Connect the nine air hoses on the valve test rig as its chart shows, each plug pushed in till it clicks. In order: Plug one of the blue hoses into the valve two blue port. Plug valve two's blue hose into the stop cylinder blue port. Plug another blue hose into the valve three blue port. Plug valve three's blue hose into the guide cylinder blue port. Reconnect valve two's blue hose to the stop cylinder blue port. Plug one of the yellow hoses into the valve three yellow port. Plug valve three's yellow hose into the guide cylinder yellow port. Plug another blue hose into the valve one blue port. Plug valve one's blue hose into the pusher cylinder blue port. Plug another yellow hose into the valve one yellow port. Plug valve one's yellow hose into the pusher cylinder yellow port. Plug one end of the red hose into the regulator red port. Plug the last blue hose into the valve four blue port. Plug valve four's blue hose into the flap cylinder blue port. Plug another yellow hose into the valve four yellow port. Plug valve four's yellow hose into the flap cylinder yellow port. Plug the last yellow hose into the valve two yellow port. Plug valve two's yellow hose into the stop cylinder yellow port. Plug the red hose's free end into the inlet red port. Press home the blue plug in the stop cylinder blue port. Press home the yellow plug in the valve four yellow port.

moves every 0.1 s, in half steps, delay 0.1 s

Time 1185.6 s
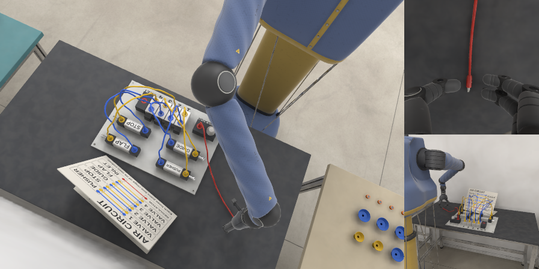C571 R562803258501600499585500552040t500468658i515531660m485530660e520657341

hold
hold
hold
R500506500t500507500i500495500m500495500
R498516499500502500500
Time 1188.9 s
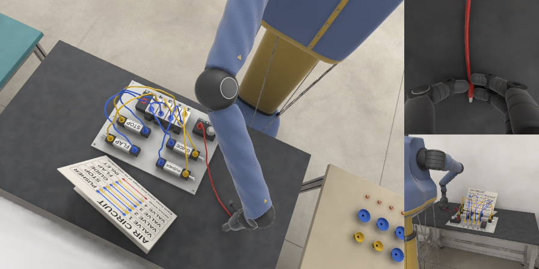C571 R561811258501600499586500551005t500483658i515507660m485514660e523664341

Rt500508496
hold
Rt500510495i500492495m500492496
R501496503t500515492i500487493m500487494
R501490503t500517490i500486491m500485492
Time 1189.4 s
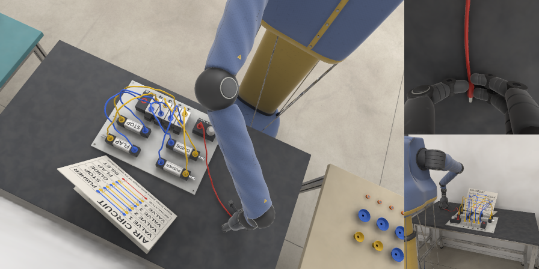C571 R561811258501600499586500551004t500484658i515507660m485514660e523664341

R502482501i500485491
R504472502t500516490m500485492
R504458510
R504440521e472456504
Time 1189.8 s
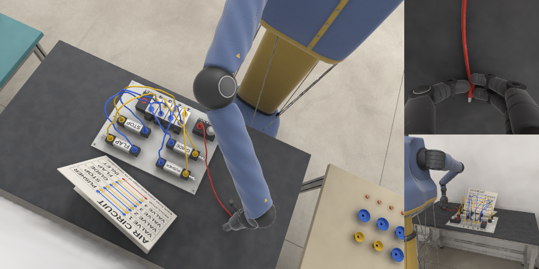C571 R561808258501600499586500551002t500485657i515506660m485513660e520660342

R505416535i500485490e458436508
R507402546e449428513
R505396556e441428521
R503400560503502499500e444432524
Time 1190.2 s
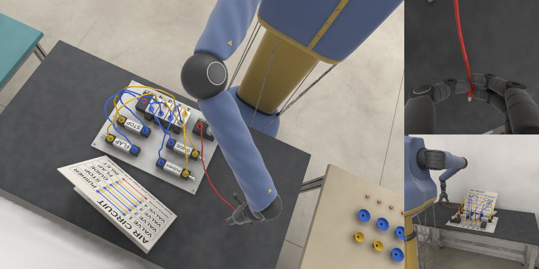C571 R562790266500600498586500551001t500486657i515506661m485513660e508645345

R501402565506506496500
R500412563509510493500
R498446540
R502478516506504496500
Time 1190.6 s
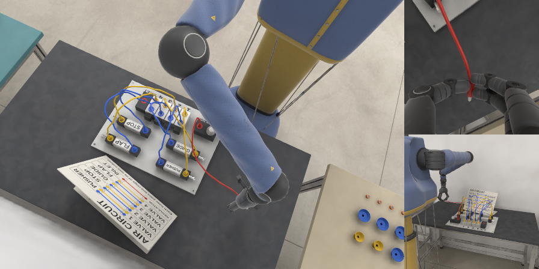C571 R562771278503600501588497547001t500486657i515506661m485513660e497634351

hold
R503500499
hold
hold
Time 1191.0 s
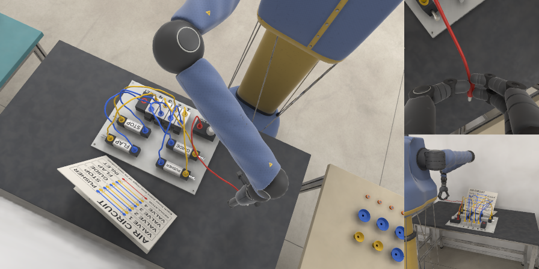C571 R562771279505600503588495546001t500486657i515506661m485513660e497634351

hold
R503496503
hold
hold
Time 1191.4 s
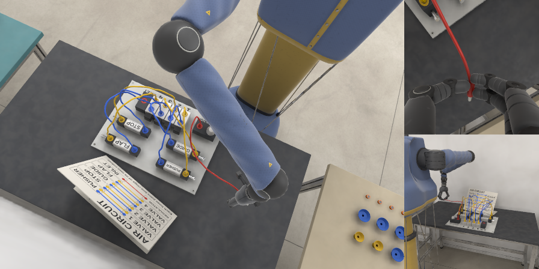C571 R562771280505600503588495546001t500486657i515506661m485513660e497634351

hold
R502494505
R498464532505508493500
R492432560512516488500
R487416577513520484500e422470556
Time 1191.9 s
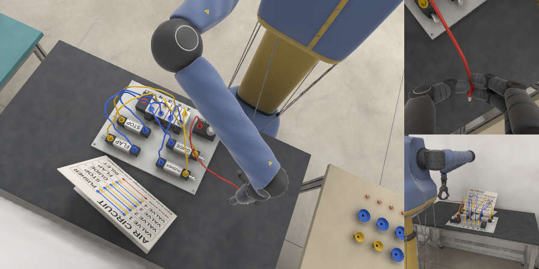C571 R561766283508600505590491543001t500485657i515506661m485513660e490632356

R484416584516522483500e424474561
R479422585519524480500e421484569
R479428585522524479500e421496573
R475430585522524479500e421498580
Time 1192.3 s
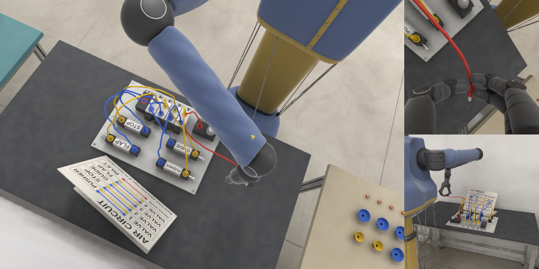C571 R558750301522597513593476526001t500485658i515506661m485513660e473627370

R471434590522526479500e419504590
R468440591523526477500e421508595
R465446594523526477500
R461450592523526477500
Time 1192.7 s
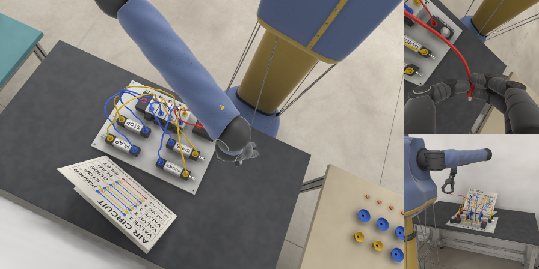C571 R552737319539590520591460504001t500485658i515506661m485513660e456628391

R459458591523526475500
R456462588523526475500
R456466584523526475500
R453470585523526475500e450530624
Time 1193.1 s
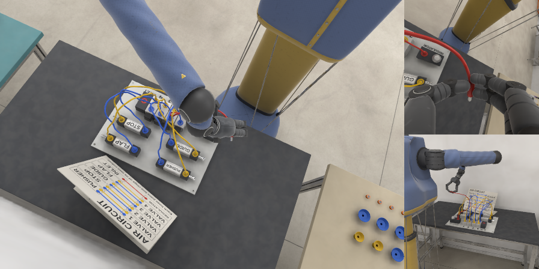C571 R543729338557579523582446481001t500485658i515506661m485513660e442634416

R453474585522526474500e453524628
R450480583522526474500
R448482582522526474500
R446488581520526474500
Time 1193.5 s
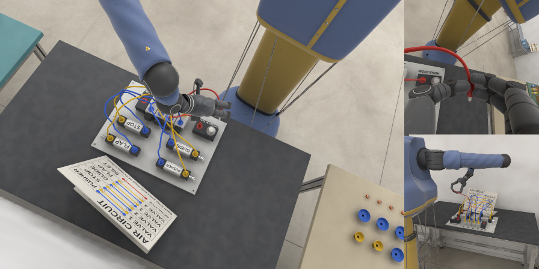C571 R533724355574564521566438458001t500485658i515506661m485513660e434639443

R445490579517526475500
R443496578517526475500
R443500578518526473500e497520627
R442502575518526473500e503516621
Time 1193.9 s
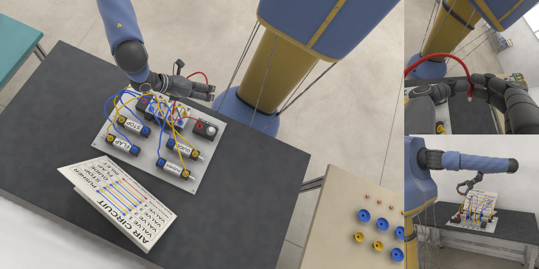C571 R521722372587548512544434439001t500485658i515506661m485513660e432645472

R438506574516526472500e506514613
R435510572514526471500
R433514572514526471500
R434520570513526473500
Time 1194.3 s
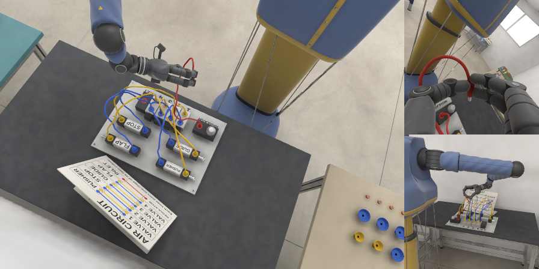C571 R507723387596528499518435426001t500485658i515506661m485513660e435648496

R432524569513526473500
R428528567513526473500
R426532567513526473500
R423540563513526473500
